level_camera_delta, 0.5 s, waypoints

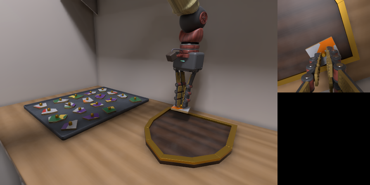R 168 187 503, -1 100 0, -57 -1 82, 11. Base. Camera 265, 0 29 96, 100 -1 0

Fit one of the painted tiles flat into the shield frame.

R603513439500509499490 B500500500
